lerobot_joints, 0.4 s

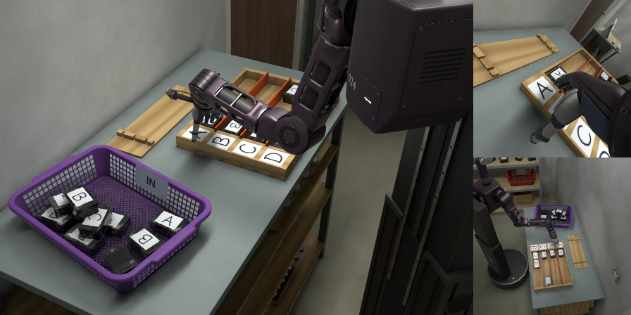R joints 11 0 52 92 -32 -77 65, 312 -483 94, 19 3 -98, -40 -91 -10, 81, tips 13 -16 101, 18 94 101, 3 95 102, -11 95 99, -24 93 82. Torso joints 894. Base. Camera 516 708 924, -20 -77 -61, -97 25 1
{"j1.pos": 10.9, "j2.pos": 0.3, "j3.pos": 52.2, "j4.pos": 92.1, "j5.pos": -32.0, "j6.pos": -76.9, "j7.pos": 65.2, "grip.pos": 100, "thumb_x.pos": 12.6, "thumb_y.pos": -15.6, "thumb_z.pos": 100.6, "index_x.pos": 18.0, "index_y.pos": 94.4, "index_z.pos": 101.2, "middle_x.pos": 3.4, "middle_y.pos": 94.9, "middle_z.pos": 102.4, "ring_x.pos": -10.8, "ring_y.pos": 95.3, "ring_z.pos": 99.1, "little_x.pos": -23.7, "little_y.pos": 92.6, "little_z.pos": 82.0, "t1.pos": 893.9, "forward.pos": 0.0, "left.pos": 0.0, "turn_left.pos": 0.0}

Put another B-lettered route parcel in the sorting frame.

{"j1.pos": 15.4, "j2.pos": -1.7, "j3.pos": 36.0, "j4.pos": 87.1, "j5.pos": -35.8, "j6.pos": -74.3, "j7.pos": 67.2, "grip.pos": 100, "thumb_x.pos": 12.6, "thumb_y.pos": -16.1, "thumb_z.pos": 100.3, "index_x.pos": 18.2, "index_y.pos": 93.8, "index_z.pos": 101.1, "middle_x.pos": 3.5, "middle_y.pos": 94.6, "middle_z.pos": 102.3, "ring_x.pos": -10.8, "ring_y.pos": 95.5, "ring_z.pos": 99.0, "little_x.pos": -23.5, "little_y.pos": 92.3, "little_z.pos": 82.1, "t1.pos": 893.7, "forward.pos": -0.2, "left.pos": -0.2, "turn_left.pos": 0.0}
